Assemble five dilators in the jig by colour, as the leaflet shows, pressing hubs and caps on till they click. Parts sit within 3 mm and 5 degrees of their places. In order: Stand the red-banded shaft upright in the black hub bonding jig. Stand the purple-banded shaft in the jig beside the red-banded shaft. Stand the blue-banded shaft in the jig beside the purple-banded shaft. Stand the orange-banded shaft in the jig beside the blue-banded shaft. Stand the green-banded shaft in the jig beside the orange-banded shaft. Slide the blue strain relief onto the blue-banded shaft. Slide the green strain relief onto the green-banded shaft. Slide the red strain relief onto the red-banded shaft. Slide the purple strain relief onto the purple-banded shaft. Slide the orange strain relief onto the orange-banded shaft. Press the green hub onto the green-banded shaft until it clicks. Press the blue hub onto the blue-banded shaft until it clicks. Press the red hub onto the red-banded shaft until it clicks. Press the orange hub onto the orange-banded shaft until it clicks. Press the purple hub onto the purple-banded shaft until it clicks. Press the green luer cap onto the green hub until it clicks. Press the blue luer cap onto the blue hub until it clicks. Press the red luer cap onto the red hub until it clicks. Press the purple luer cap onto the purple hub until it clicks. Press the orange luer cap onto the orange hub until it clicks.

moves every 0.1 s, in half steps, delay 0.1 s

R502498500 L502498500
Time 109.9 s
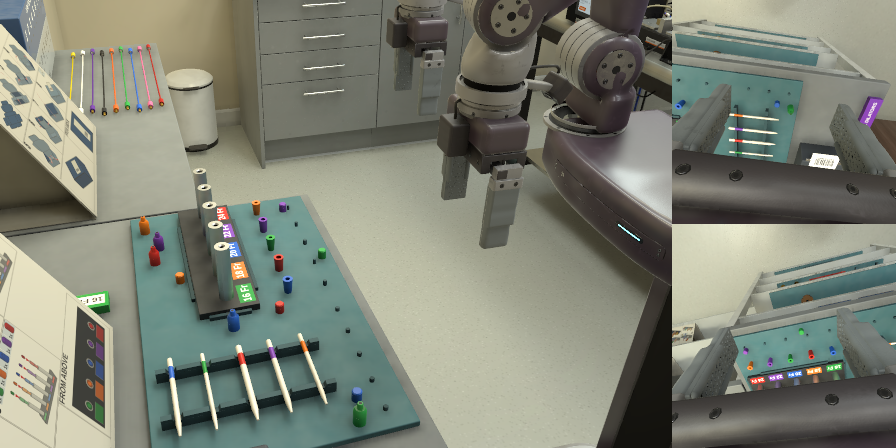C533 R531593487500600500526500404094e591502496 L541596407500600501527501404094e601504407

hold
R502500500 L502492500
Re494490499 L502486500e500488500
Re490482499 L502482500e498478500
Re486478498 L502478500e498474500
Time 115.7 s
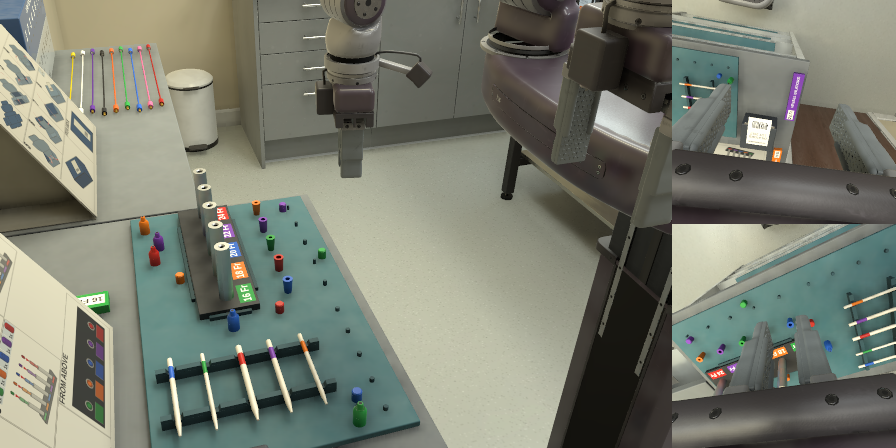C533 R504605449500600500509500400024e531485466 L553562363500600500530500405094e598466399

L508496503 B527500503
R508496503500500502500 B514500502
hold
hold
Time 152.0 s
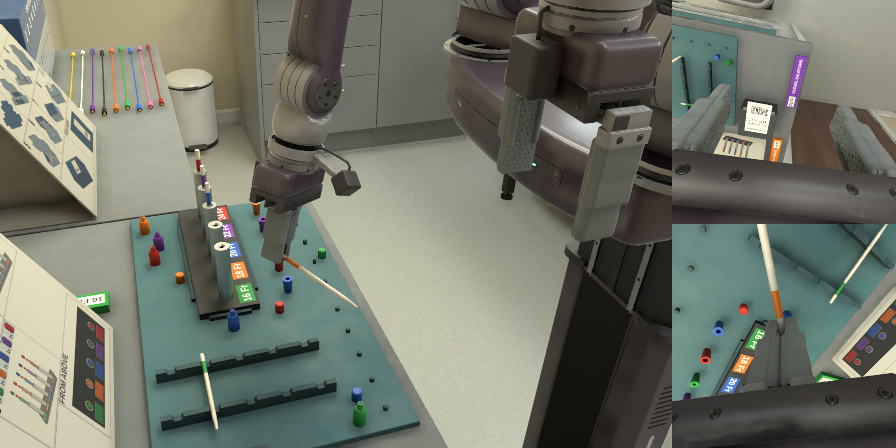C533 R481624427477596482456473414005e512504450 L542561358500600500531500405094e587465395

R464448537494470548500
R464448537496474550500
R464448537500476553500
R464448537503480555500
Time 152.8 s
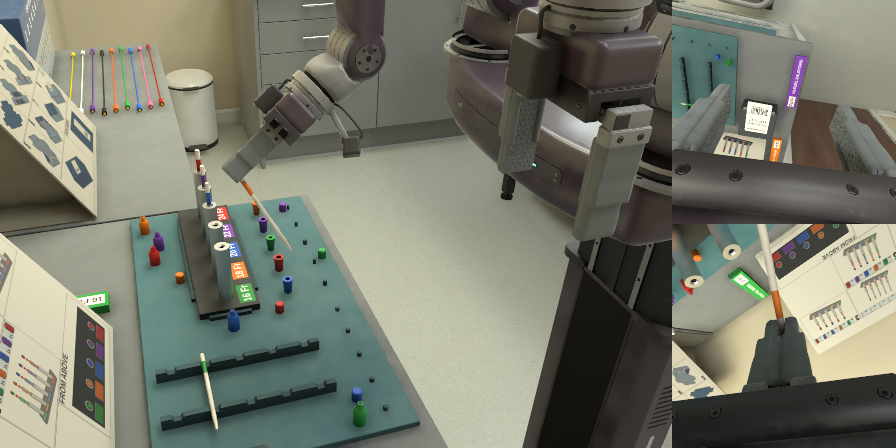C533 R465601442426558465517466408005e519499467 L543561359500600500531500405094e587465395

R462442545520498554500
R461442550522502554500
R464470547521504548500
R472518536516504539500
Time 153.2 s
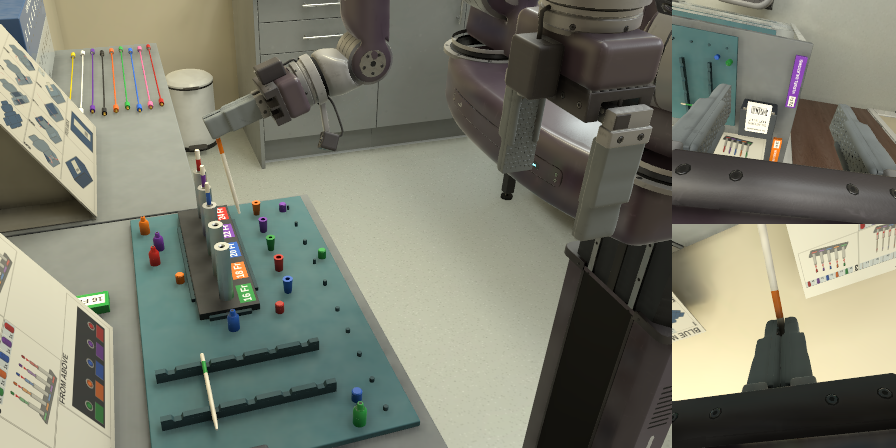C533 R457588452409530470528489405005e518502471 L543561359500600500531500405094e587465395

R484546522510504526500
R494544511
R499534504
R504530501500502500500
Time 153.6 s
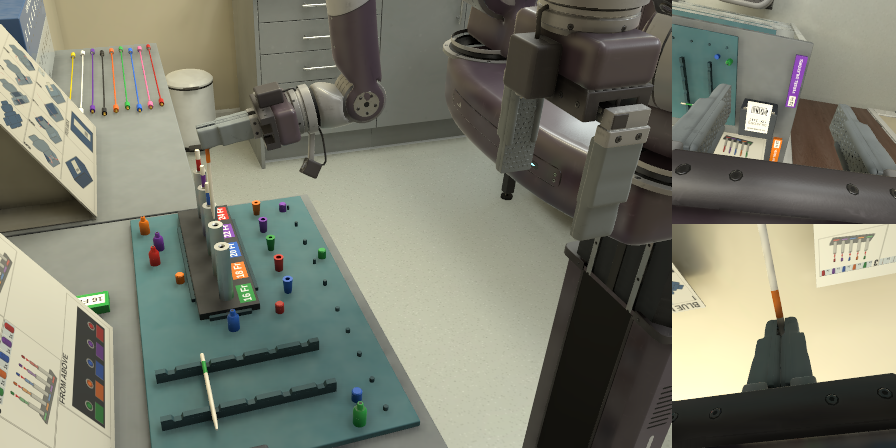C533 R454596456405517473527499404005e511517472 L542561359500600500531500405094e587465395

R504522501
hold
hold
hold
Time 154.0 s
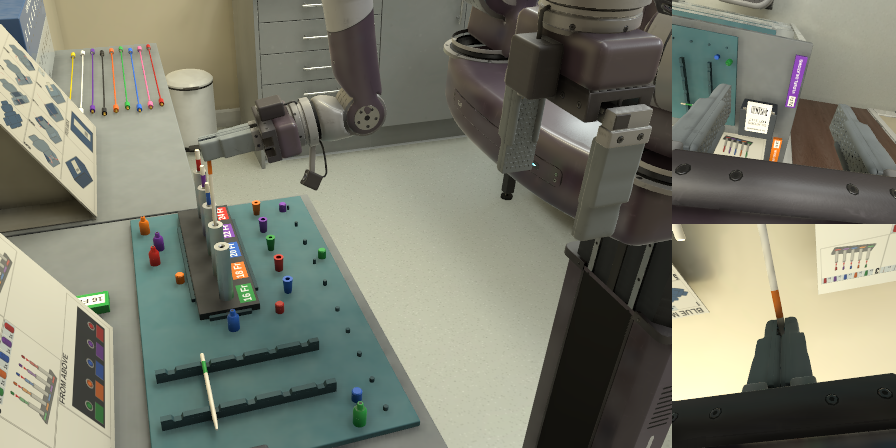C533 R454600456405517474526499403005e509522471 L543561359500600500531500405094e587465395

R502532500
R502566500
R500580500
R502578500
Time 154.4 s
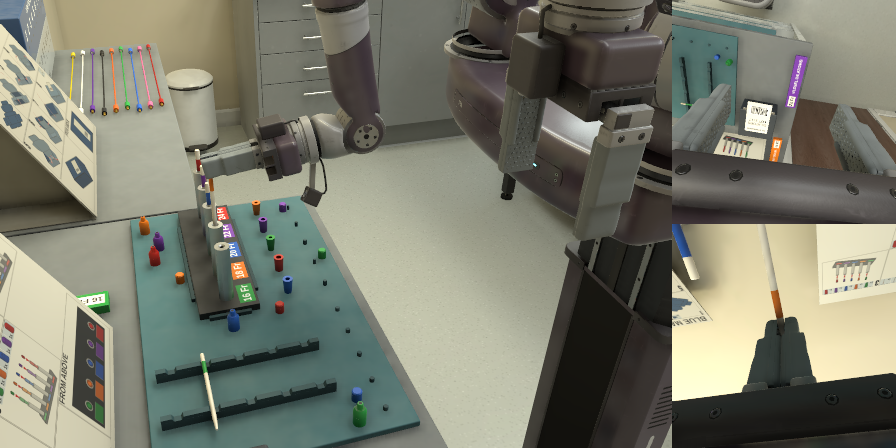C533 R454609456405516474526499403005e507529470 L543561359500600500531500405094e587465395

R504564501
R504544501
R504522501
hold
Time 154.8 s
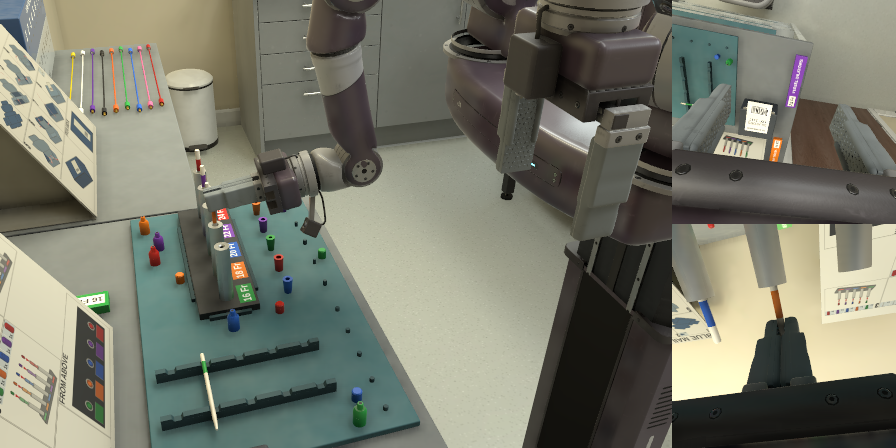C533 R454621456405516474526499403005e505543470 L542561359500600500531500405094e587465395

hold
R502502500
R502502500500500498519
hold
hold
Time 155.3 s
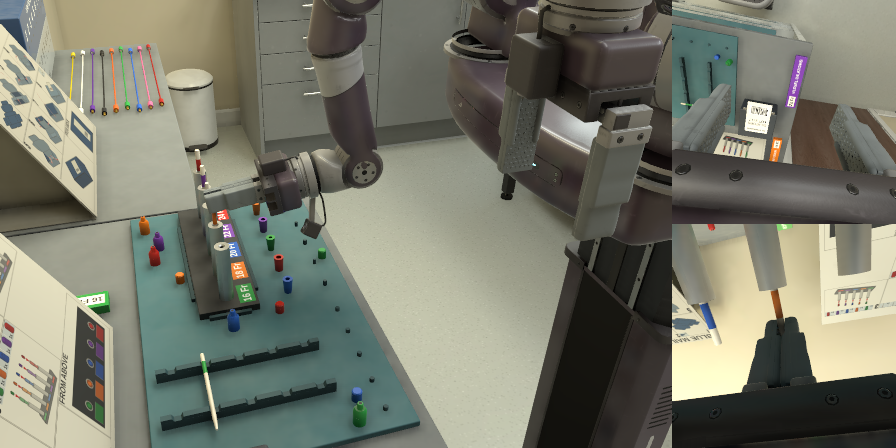C533 R454622456405517474526499403013e505543470 L543561359500600500531500405094e587465395

hold
R502494500500500498500
R501468492497498491500
R501448482495496483500
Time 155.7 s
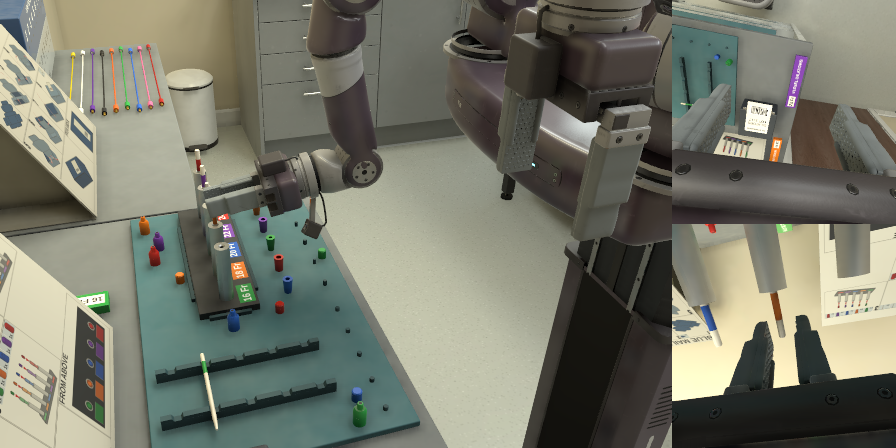C533 R454622456405518474526499403024e505543470 L542561359500600500531500405094e587465395

R504466464487496467500
R504496450479498456500
R505514446476502447500
R504522448480506446500
